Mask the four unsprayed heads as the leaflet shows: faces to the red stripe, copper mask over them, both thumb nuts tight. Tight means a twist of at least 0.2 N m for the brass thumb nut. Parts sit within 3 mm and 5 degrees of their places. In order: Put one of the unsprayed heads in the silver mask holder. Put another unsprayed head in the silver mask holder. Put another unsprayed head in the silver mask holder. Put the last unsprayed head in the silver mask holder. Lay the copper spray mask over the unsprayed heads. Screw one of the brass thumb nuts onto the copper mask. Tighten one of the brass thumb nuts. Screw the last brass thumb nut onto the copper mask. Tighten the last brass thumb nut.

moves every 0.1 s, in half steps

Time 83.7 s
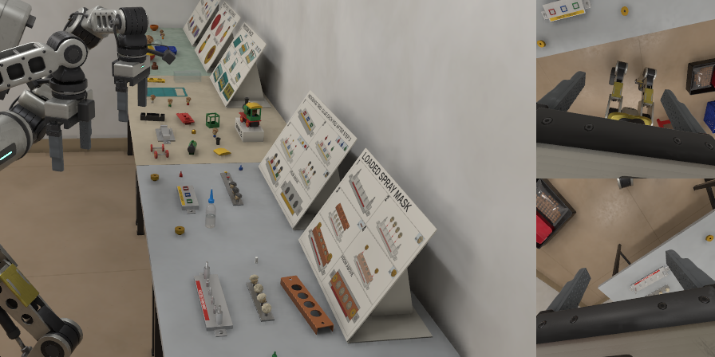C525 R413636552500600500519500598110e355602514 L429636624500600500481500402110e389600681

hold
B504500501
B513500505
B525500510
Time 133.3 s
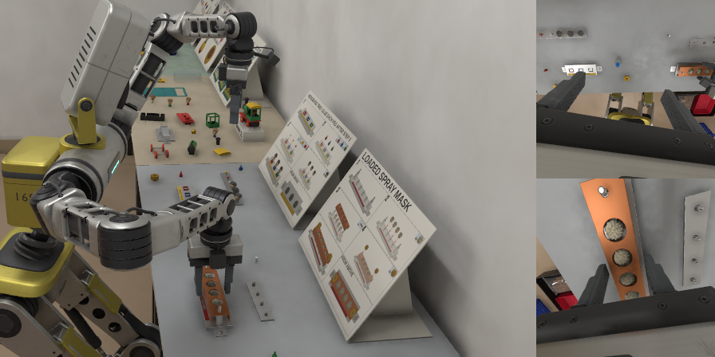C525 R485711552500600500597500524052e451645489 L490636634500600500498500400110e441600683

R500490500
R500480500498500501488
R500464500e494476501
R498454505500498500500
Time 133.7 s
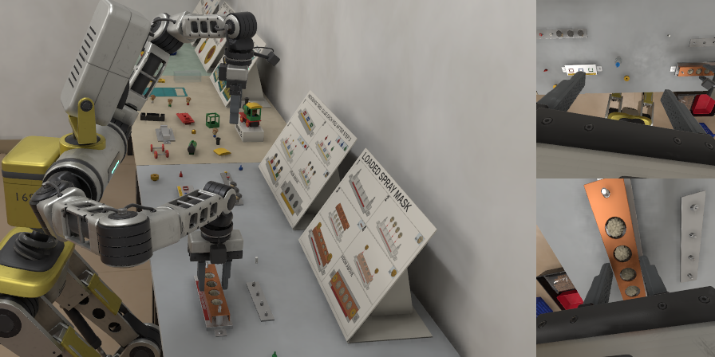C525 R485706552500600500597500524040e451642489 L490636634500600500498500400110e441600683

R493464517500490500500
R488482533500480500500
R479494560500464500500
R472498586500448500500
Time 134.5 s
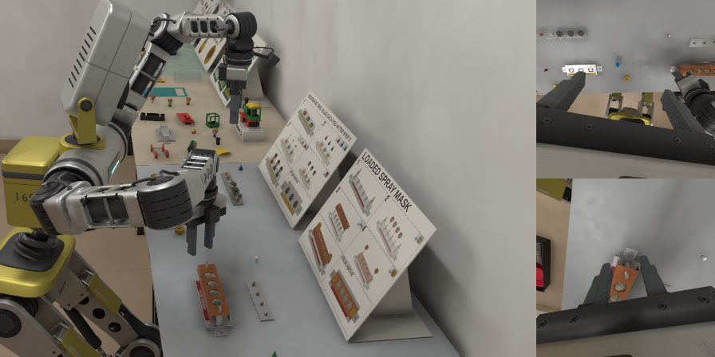C525 R475701582500600499564501577040e467635512 L490636634500600500498500400110e441600683

R462502607503436501500
R464500606500436500500
R462500607500436500500e526496610
R463500604501436502500
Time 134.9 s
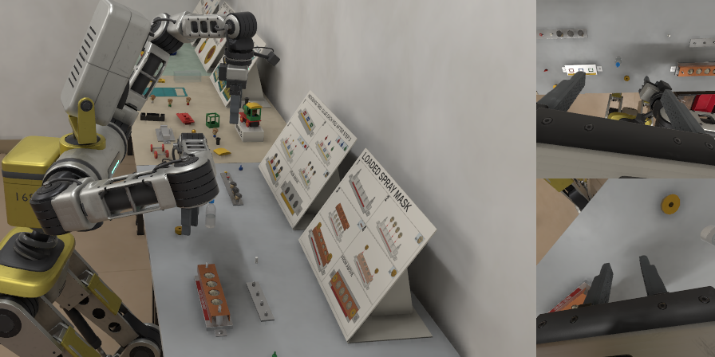C525 R466701606500600499519501598040e475635535 L490636634500600500498500400110e441600683

R466500598503442501500
R470500587502448499500
R479504560502462499500
R488512535500478500500
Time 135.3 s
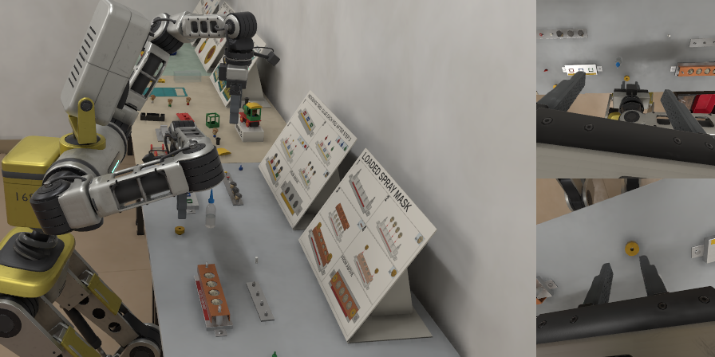C525 R459701624500600499480501598040e476637555 L490636634500600500498500400110e441600683

R496522515
R500528504502498499500
R500520500
hold
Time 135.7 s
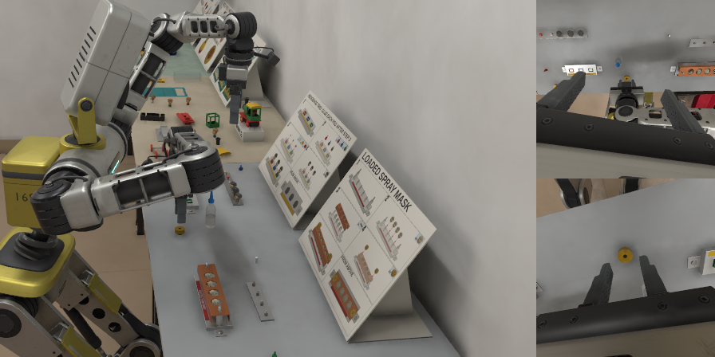C525 R458706626500600500476500597040e476640557 L490636634500600500498500400110e441600683

hold
R500500500
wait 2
R499504498500496500500
R499510498500492500500
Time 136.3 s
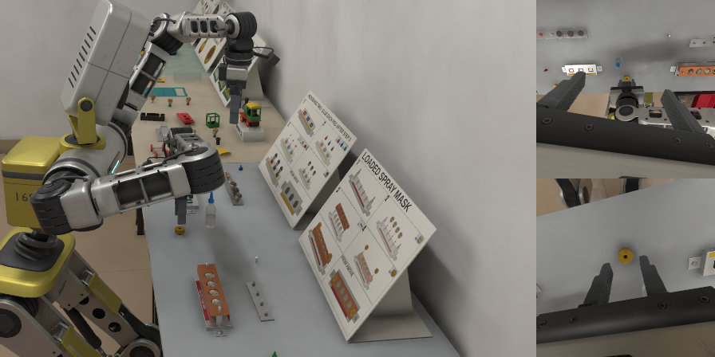C525 R458707626500600500474500597040e476640557 L490636634500600500498500400110e441600683

R499524498501492502500
R498536501
R500536500500498500500
R500532500
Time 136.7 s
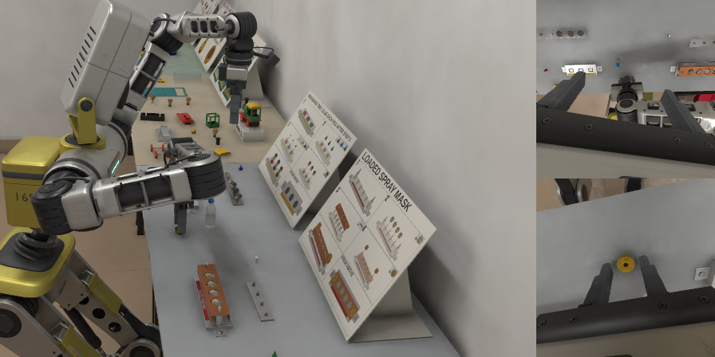C525 R458714626500600500471500596040e477644558 L490636634500600500498500400110e441600683

R500520500
R500508500
hold
hold
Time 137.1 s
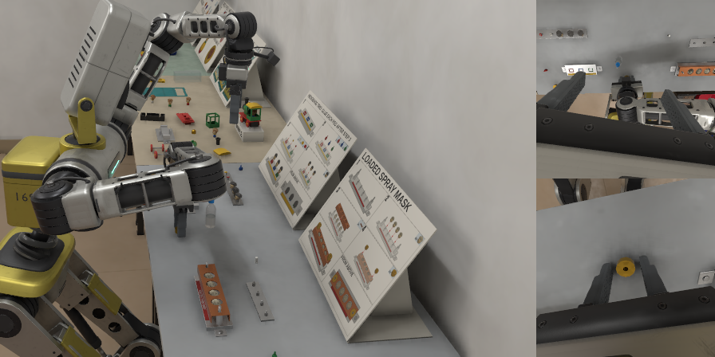C525 R458716626500600500471500596040e478645558 L490636634500600500498500400110e441600683

R500500500500500500460
hold
hold
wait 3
R500492500
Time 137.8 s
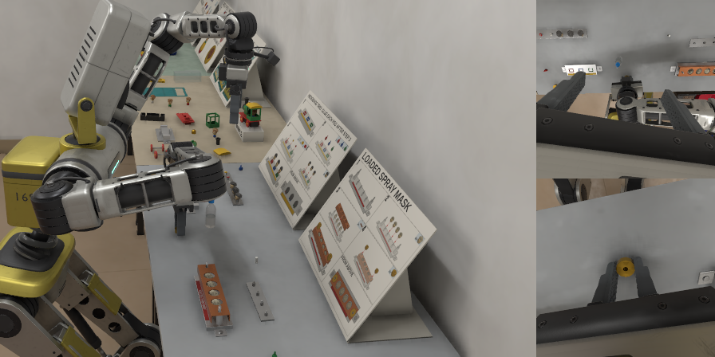C525 R458716626500600500471500596024e478645558 L490636634500600500498500400110e441600683

R500482500
R499458498
R502436495
R507426479
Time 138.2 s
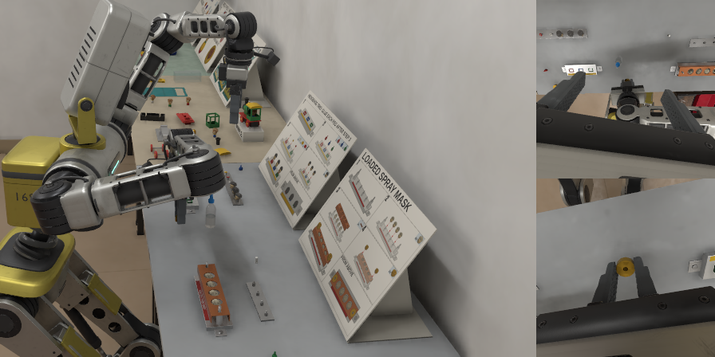C525 R459705625500600500471500596024e477641556 L490636634500600500498500400110e441600683

R514428457498498501500e493462450
R523450430498496501500e494474427
R530472409500494500500e495492402
R534490398500494500500e492506390
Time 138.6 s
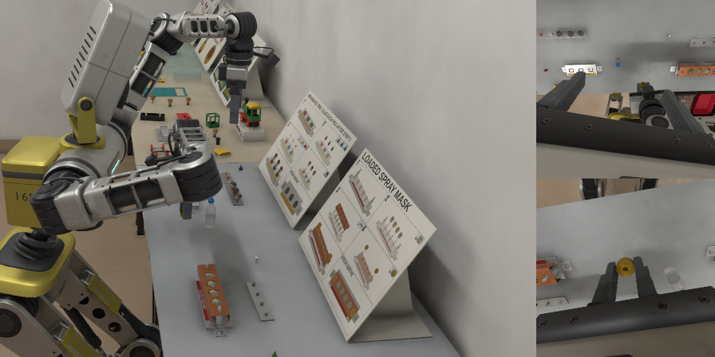C525 R464695608500600501468499595024e476636540 L490636634500600500498500400110e441599683

R535498395498494501500e484514392
R536500394498492501500e474518390
R536500393498492501500e465518395
R536502393499494498500e456522395
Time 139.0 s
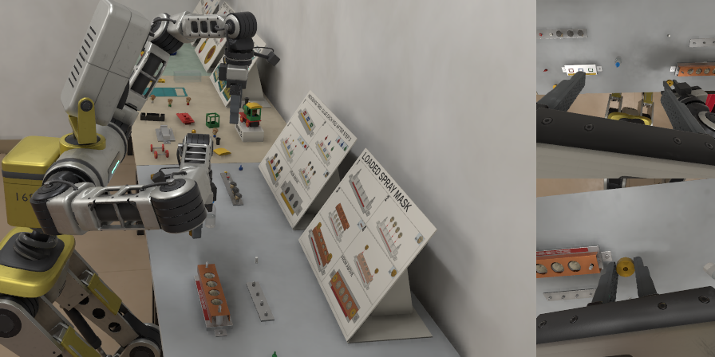C525 R472695585500600500462499593024e470640515 L490636634500600500498500400110e441600683

R536502393499494498500e449524403
R536500393498494501500e443520412
R536500393498494501500
R536500393498494501500
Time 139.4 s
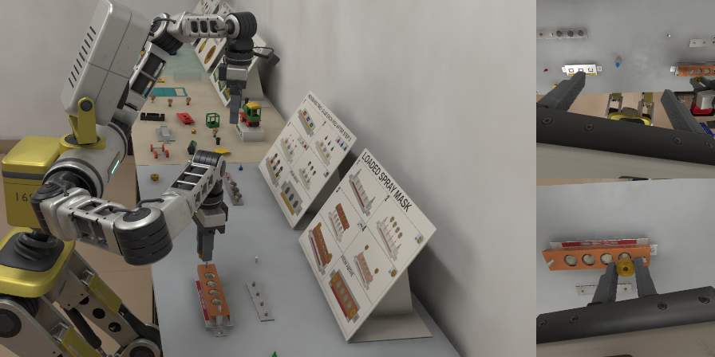C525 R480695561499600500458499591024e458645495 L490636634500600500498500400110e441600683

R536500393498494501500
R536500394499494498500
R535500400499494498500
R528500414
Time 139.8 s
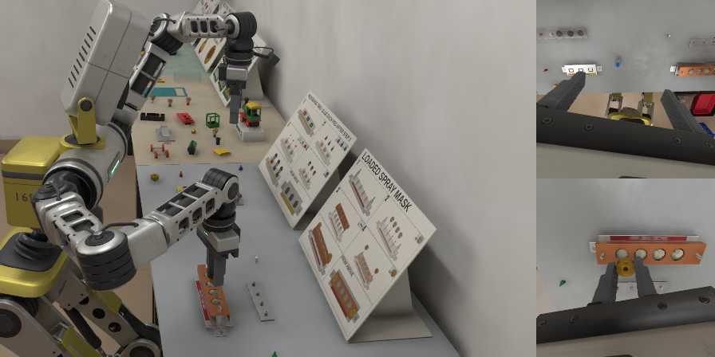C525 R488695538500600501454499589024e444651483 L490636634500600500498500400110e441600683

R523500435498496501500
R514500462e485498492
R507500483
R503498496
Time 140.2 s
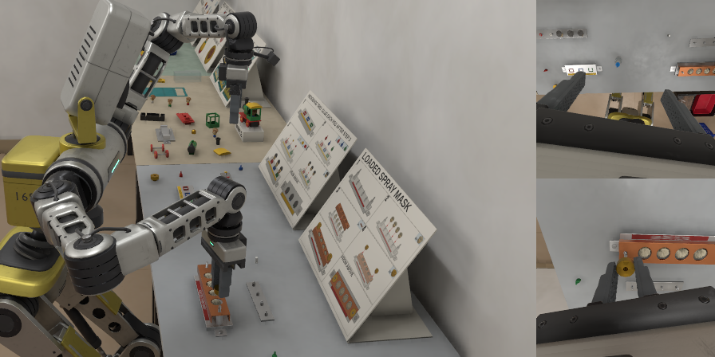C525 R490695531499600500453500588024e440651480 L490636634500600500498500400110e441599683

hold
hold
hold
R500502500499496498500
R500506500499490498500
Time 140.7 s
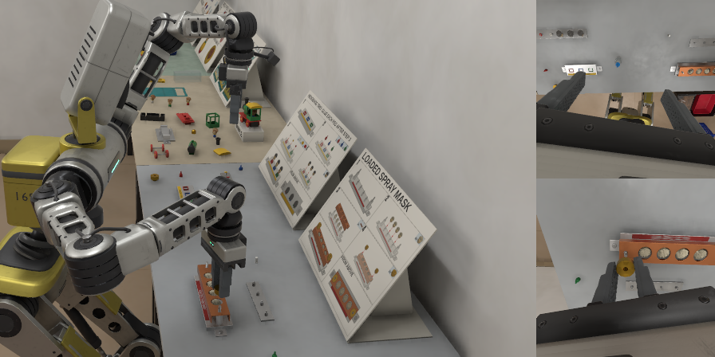C525 R490696531500600499451501587024e440651480 L490636634500600500498500400110e441599683

R501516502502484499500
R501524502502484499500
R500530500500490500500
R500534500
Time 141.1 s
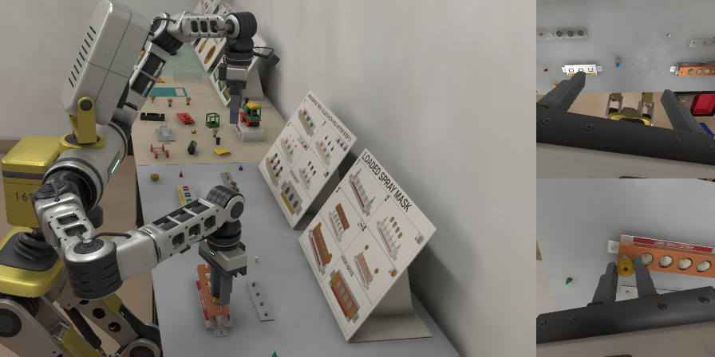C525 R490701531500600500443500582024e440653480 L490636634500600500498500400110e441599683

R500528500
R500520500
R500510500
hold
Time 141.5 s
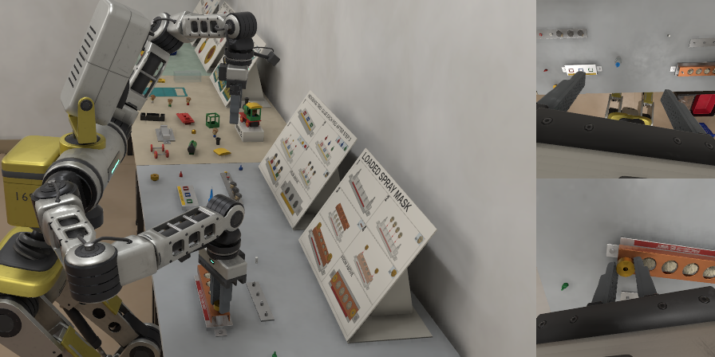C525 R490705531500600500443500582024e440655480 L490636634500600500498500400110e441599683

R500500500
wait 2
R500500500500546500500
R500500500500592500500
R500500500500606500500e501494502
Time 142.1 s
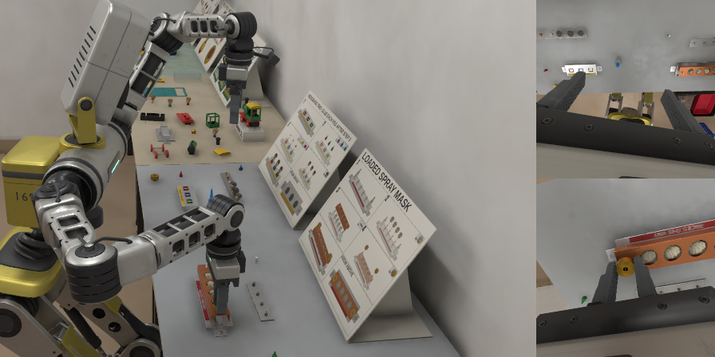C525 R490705531500600500484500599024e440655480 L490636634500600500498500400110e441599683

R500500500500606500500
R500500500500608500500
R500500500500608500500
R500500500500608500500e501492502
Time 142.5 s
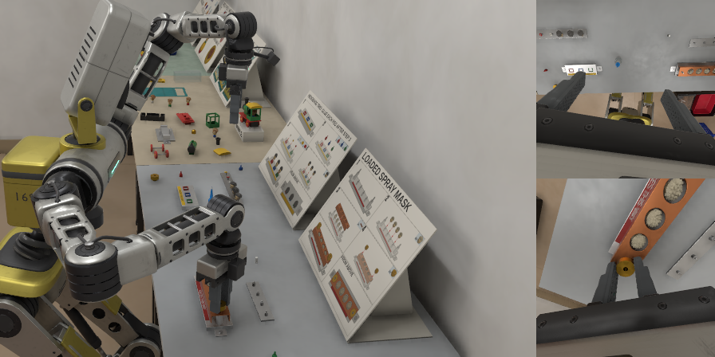C525 R490705531500600500561500579024e440654480 L490636634500600500498500400110e441600683

R500500500500608500500
R500500500500608500500
R500500500500608500500
R500500500500608500500
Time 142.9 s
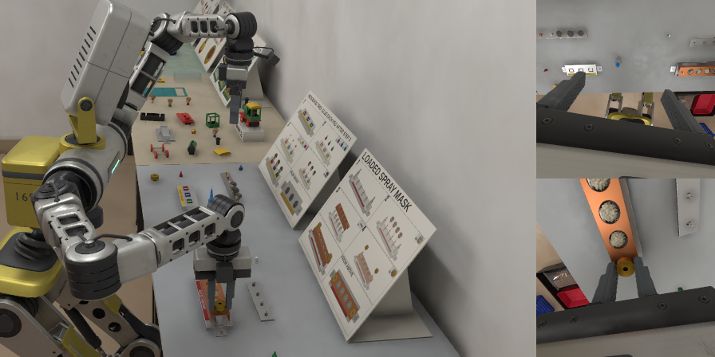C525 R490705531500600500600500509024e440654480 L490636634500600500498500400110e441599683

R500500500500608500500e497492499
R500500500500608500500
R500500500500608500500
R500500500500608500500
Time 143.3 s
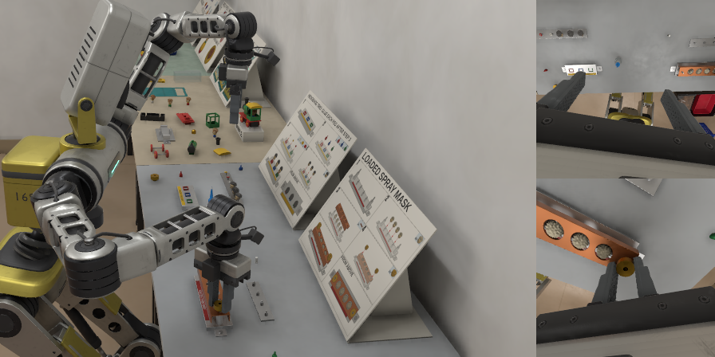C525 R490705531500600500574500433024e439653480 L490636634500600500498500400110e441600683

R500500500500608500500
R500500500500610500500
R500500500500610500500e497492499
R500500500500608500500
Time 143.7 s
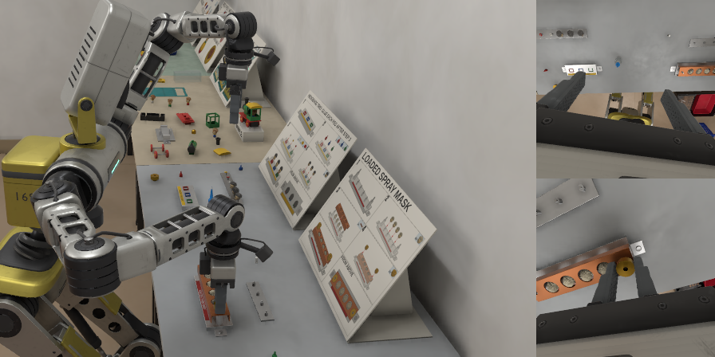C525 R490705531500600500500500400024e439652480 L490636634500600500498500400110e441599683

R500500500500608500500
R500500500500608500500
R500500500500608500500
R500500500500608500500e498490501
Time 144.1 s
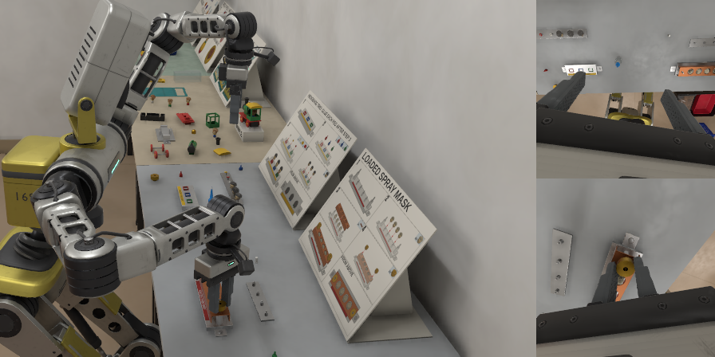C525 R490705531500600500426500432024e439652480 L490636634500600500498500400110e441599683

R500498500500608500500
R500498500500608500500
R500498500500608500500
R500498500500608500500
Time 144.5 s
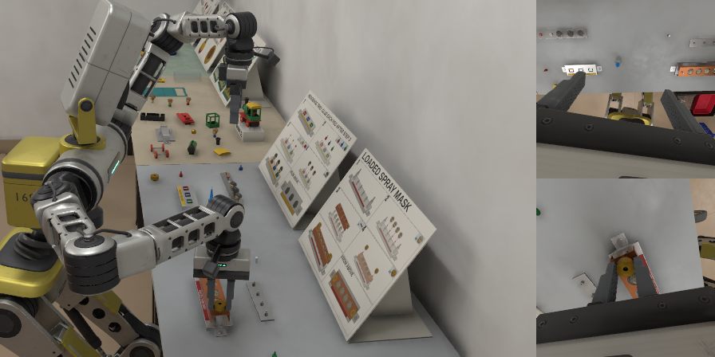C525 R490705531500600500400500508024e439651480 L490636634500600500498500400110e441600683

R500498500500600500500
R500498500500562500500
R500498500500522500500
hold
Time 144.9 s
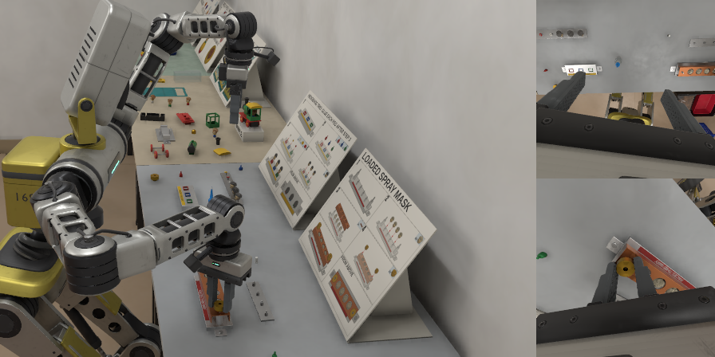C525 R490705531500600500411500545024e439651480 L490636634500600500498500400110e441600683

hold
R500500500500500500510
R500500500500494500507
R500500500500454500500e501494502
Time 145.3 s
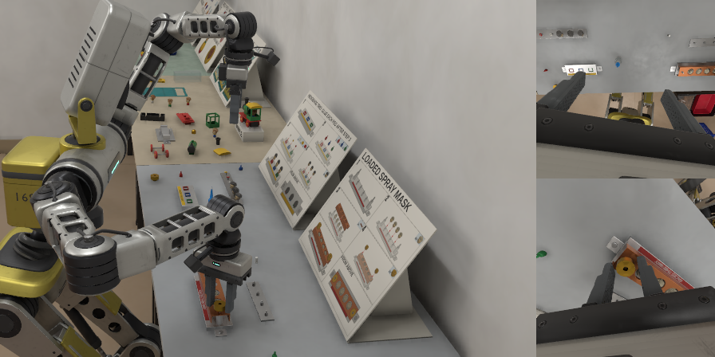C525 R490705531500600500408500539031e439651480 L490636634500600500498500400110e441600683

R500500500500414500500
R500500500500396500500
R500500500498392501500
R500500500498392501500
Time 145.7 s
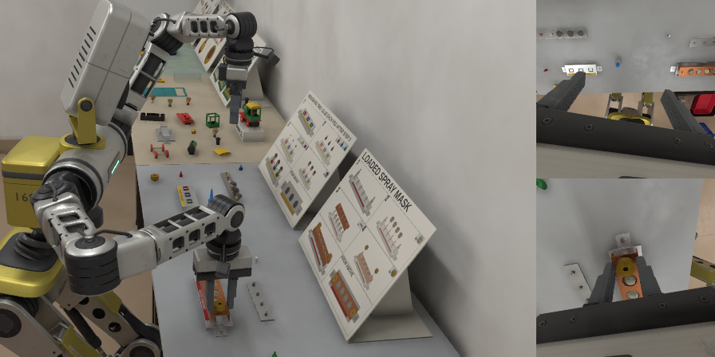C525 R490705531500600500408500462031e439652480 L490636634500600500498500400110e441600683

R500500500500392500500e500500500
R500502500500392500500
R500500500500394500500
R498500501500394500500
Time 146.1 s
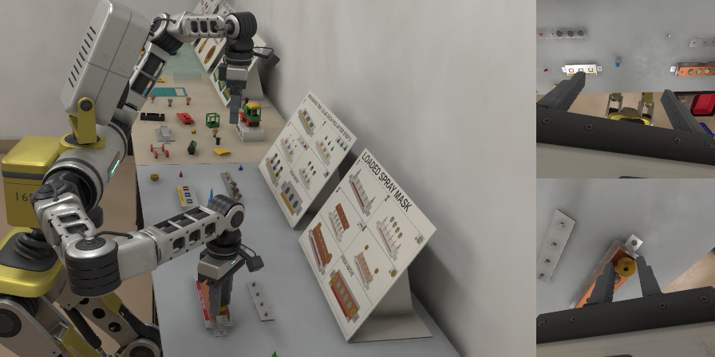C525 R490705531500600500464500407031e440652480 L490636634500600500498500400110e441600683

R500500500500392500500e496500497
R500500500500392500500
R500500500500392500500
R500500500500392500500
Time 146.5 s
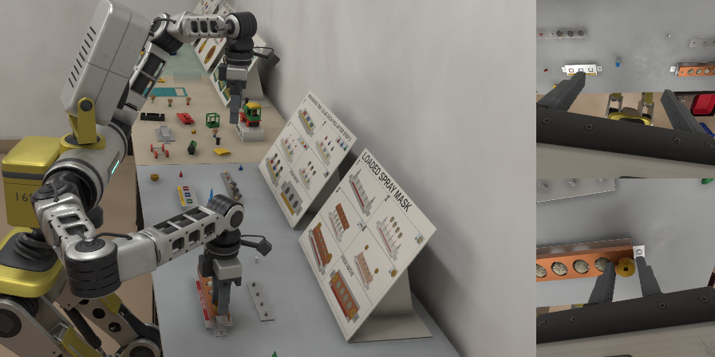C525 R490705531500600500545500411031e440653480 L490636634500600500498500400110e441600683

R500500500500392500500e501496502
R500500500500394500500
R500500500500394500500
R500500500500392500500
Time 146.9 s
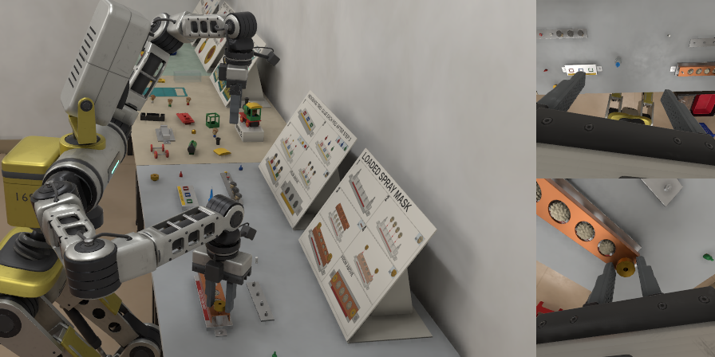C525 R490705531500600500596500472031e439653480 L490636634500600500498500400110e441600683

R500500500500392500500
R500500500498392501500
R500500500498392501500e500494500
R500500500501392502500
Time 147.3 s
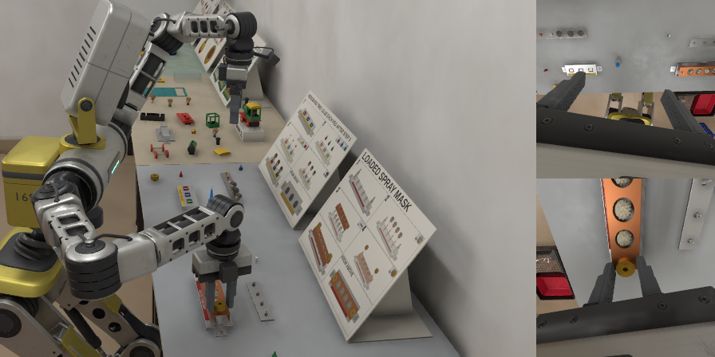C525 R490705531500600500586500551031e440653480 L490636634500600500498500400110e441600683

R500500500501392502500
R500500500500394500500
R500500500500394500500
R500500500500392500500
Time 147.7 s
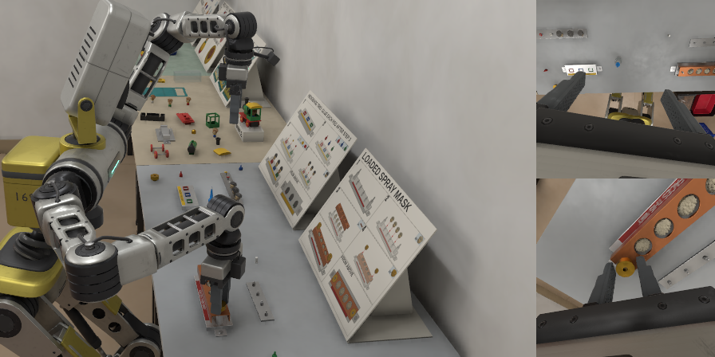C525 R490705531500600500521500598031e440654480 L490636634500600500498500400110e441600683

R500500500500392500500e500500500
R500500500500392500500
R500500500500400500500
R499502498500438500500
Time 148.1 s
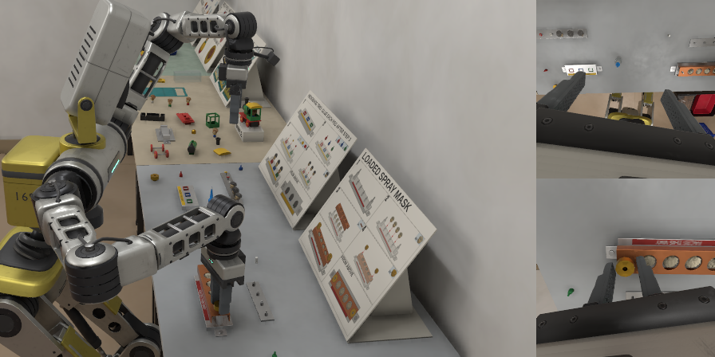C525 R490705531500600500448500586031e440655480 L490636634500600500498500400110e441599683

R499500498500486500469
R500500500500544500500e501494502
R500500500500588500500
R500500500500604500500
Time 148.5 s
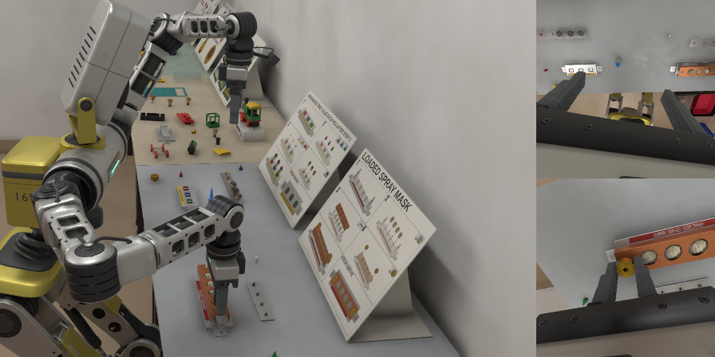C525 R490706531500600500486500599024e439655480 L490636634500600500498500400110e441600683

R500500500500606500500
R500500500500608500500e501492502
R500500500500608500500
R500500500500608500500
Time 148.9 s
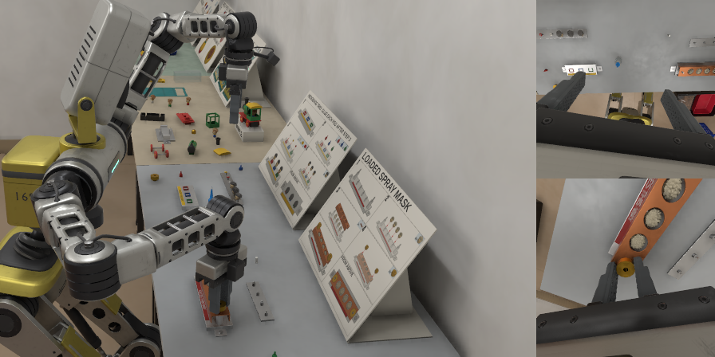C525 R490706531500600500563500578024e439654480 L490636634500600500498500400110e441599683

R500500500500608500500
R500500500500608500500
R500500500500608500500e501494502
R500498500500608500500
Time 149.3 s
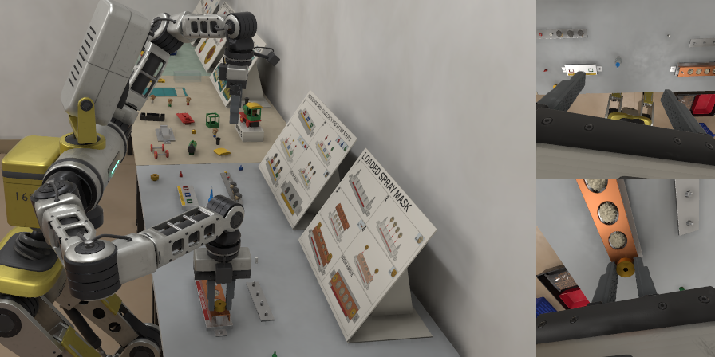C525 R490706531500600500600500506024e439654480 L490636634500600500498500400110e441600683

R500498500500608500500
R500498500500608500500
R500498500500608500500e501492502
R500498500500606500500
